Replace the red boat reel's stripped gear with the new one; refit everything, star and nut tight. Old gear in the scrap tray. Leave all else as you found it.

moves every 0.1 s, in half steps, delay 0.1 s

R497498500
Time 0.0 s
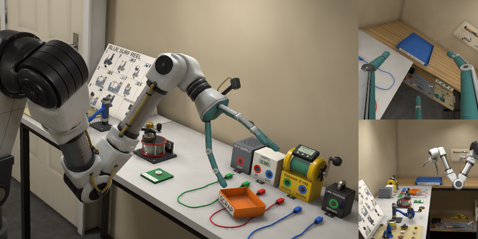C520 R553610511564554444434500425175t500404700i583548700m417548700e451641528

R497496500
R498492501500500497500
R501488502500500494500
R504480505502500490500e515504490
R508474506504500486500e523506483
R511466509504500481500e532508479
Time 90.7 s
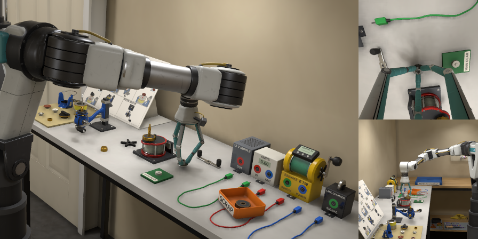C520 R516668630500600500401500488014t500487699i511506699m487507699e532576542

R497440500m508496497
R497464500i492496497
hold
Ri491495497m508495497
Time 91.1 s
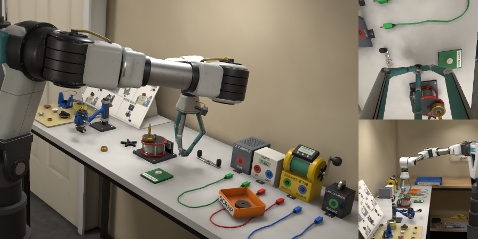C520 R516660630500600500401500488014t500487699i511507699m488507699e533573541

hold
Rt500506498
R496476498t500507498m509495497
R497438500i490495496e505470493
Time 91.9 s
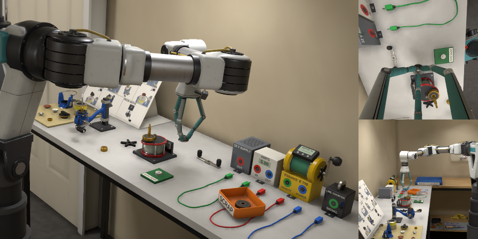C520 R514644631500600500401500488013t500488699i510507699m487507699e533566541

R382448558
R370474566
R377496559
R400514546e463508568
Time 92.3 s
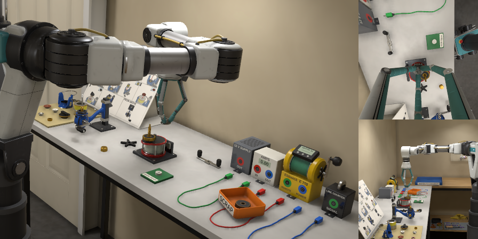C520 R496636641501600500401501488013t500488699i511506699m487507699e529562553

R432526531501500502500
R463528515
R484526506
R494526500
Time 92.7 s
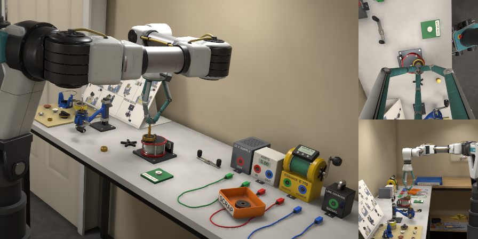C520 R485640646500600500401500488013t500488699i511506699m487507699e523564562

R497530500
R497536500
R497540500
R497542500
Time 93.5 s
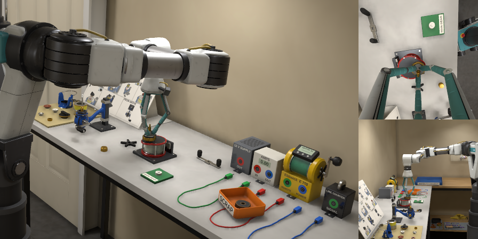C520 R485651646500600500401500488013t500488699i511507699m487507699e523570563

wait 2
Rt499505498i492496497m508496497
R497496500t500502499i497499499m503499499
Rt500499500i501500500m499500500
R497492500t500499500i501500500m499501500
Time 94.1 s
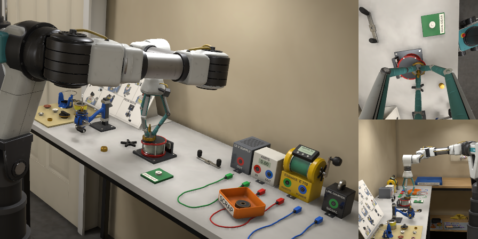C520 R485652646500600500401500488015t500487699i511507699m487507699e523570563

R497486500t500498500i502501500m498501500
R496472501500494500500t500498500i502501500m498501500
R489448509500468500500t500494500i505503500m495503500
R480428522500438500500t500489500i510506500m491505500e488458523
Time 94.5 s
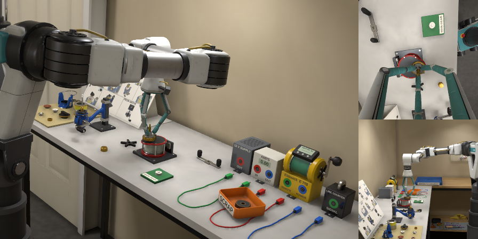C520 R485650646500600500401500486020t500484699i514508699m484509699e523570563

R456434550500418500500t500485500i513508500m487507500
R435454578499412498500t500483500i515509500m486509500
R420486597499414498500t500483500i515508500m485509500
R416514602500418500500i511506500m491506500
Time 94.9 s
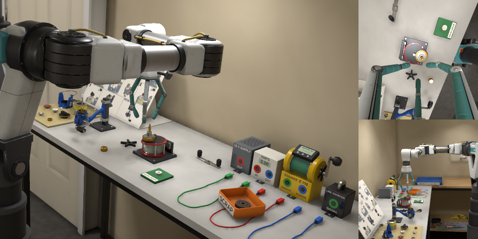C520 R478640655500600500416500445058t500465699i530518700m469518699e518564570

R425550587502424499500i506503500
R442582568503430500500e431542558
R462606542503438500500e449552538
R479616525503448500500e461556525
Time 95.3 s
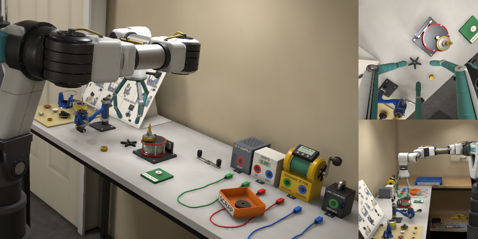C520 R467649669500600499446499416074t500457699i538522699m463522699e504568584

R488608510502460499500
R494590502502470499500
R497558500
hold
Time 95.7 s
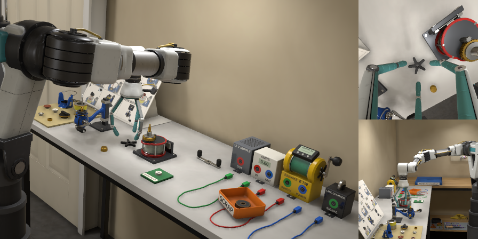C520 R465666671500600499467499406074t500457699i538522699m463522699e499576587

R497508500
hold
hold
hold
hold
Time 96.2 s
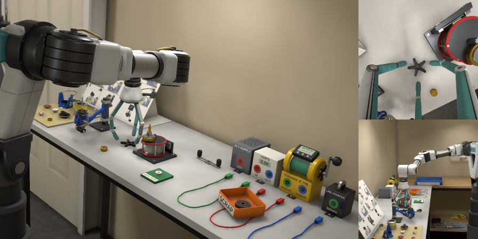C520 R465669672500600500469500405074t500457699i538522699m463522699e498578587

R497512497500502500500t500505501i495497500m505497500
R498526494500504500500t500511501i490494500m510494500
R498530494500506500500t500512500i490494500m510494500
R497524497t500512500i490494500m510494500
R499512498t500513500i489494500m510494500
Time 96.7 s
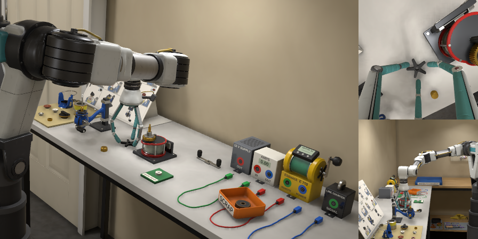C520 R465672671500600500467500406054t500467700i529517700m471517700e498580587

Rt500512500i489494500m510494500
R499502498t500511500i489494500m510494500
Rt500503499i498499499m502499499
Rt500506497i496496497m505496497
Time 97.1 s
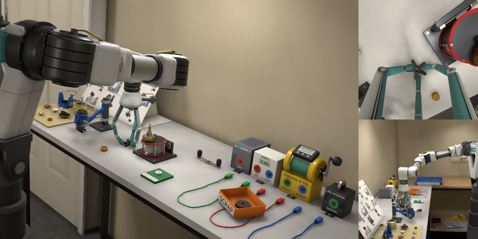C520 R465673671500600500466500406029t500479700i517511700m482511700e498581587

Rt500510496i492493496m509493496
Rt500511496i490492496m510492496
Rt500512497i491493497m509493497
R497496497i493493497m507493497
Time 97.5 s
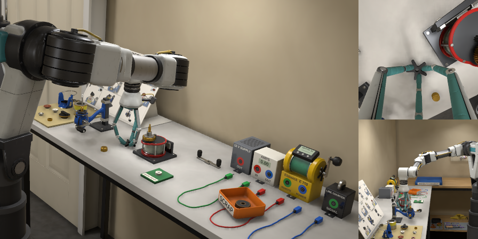C520 R465674671500600500466500406020t500480699i511509697m489509697e498581587

R499490498
R499474498m505493498
R497456500
R497436500
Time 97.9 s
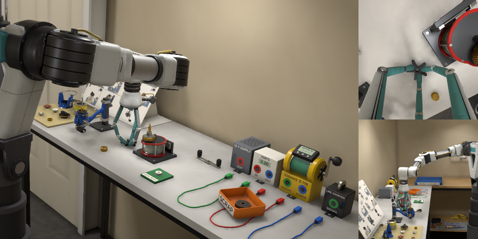C520 R466673671500600500466500406018t500481699i510509697m490509697e498581587

R497424500
R497440500
R496464498
hold
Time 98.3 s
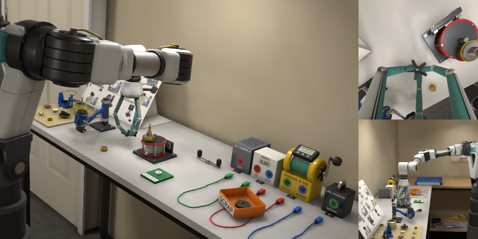C520 R466663671500600500466500406018t500481699i510509697m490509697e500576587

R497494500
hold
hold
R499460498502502499500e507476499
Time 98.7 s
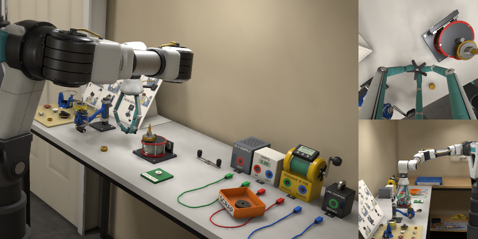C520 R465661671500600500466500406018t500481699i510509697m490509697e500575587

R499422496503504497500e515456496
R508388485504508499500e530438485
R518380469504510499500
R541398440504512499500
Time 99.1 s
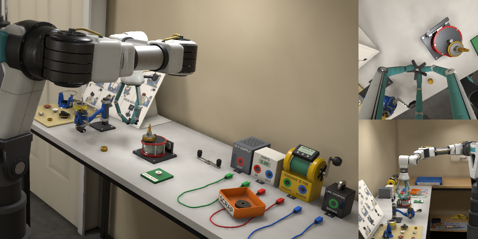C520 R466649670501600502463502407018t500481699i510509697m490509697e503569586

R560426416502512499500
R574458395500512500500
R577482393500510500500e584490398
R566506408500508500500
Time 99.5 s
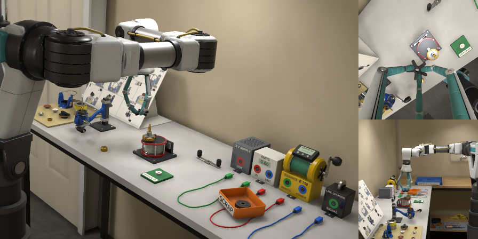C520 R476638657501600503457504410018t500481699i510509697m490509697e515563574

R547522432499506498500i495493498m505492498
R523528459497504500500
R509526482
R500524494
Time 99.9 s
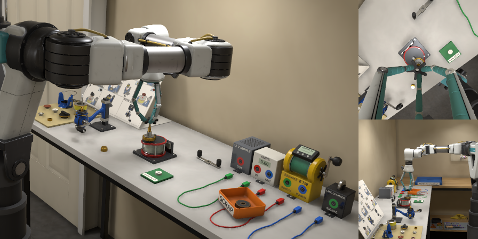C520 R484641646501600503454503411018t500481699i510509697m490509698e524563562

R499524498
R497526500
R497526500
R497524500
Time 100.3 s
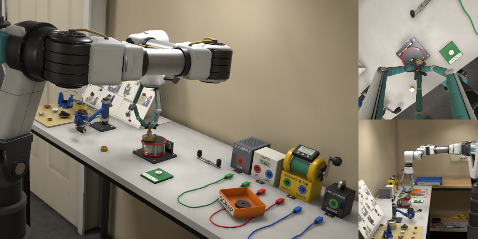C520 R485645646501600503454503411018t500481699i510509697m490509698e524565562

R497518500
R497510500
hold
hold
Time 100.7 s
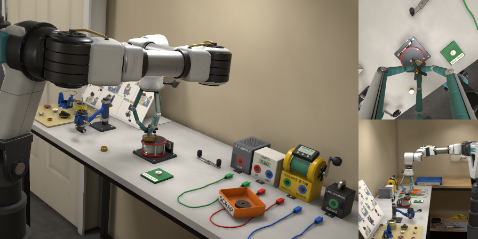C520 R485648646501600503454503411018t500481699i510509697m490509698e524567562

Rt500509498i497494498m503494498
Rt500503499i499498499m501498499
R497498497t500499500i501500500m499500500
R496498495t500499500i501501500m499501500
R492498488498500501500t500498500i502501500m498501500
R489500483497500503500t500498500i503501500m498501500
R488500479496500501500t500495500i507503501m493503501
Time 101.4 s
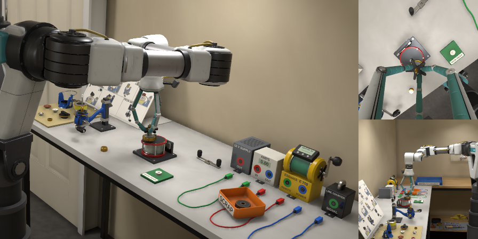C520 R484648645501600502454503411024t500476699i512511697m488510698e524567561

R489500478496500501500t500490500i513505502m486506502
R496500480496502501500t500485500i517508502m482508502
R504500481t500481499i518509501m482508501
R513500478498504501500t500481499i515507500m485507500
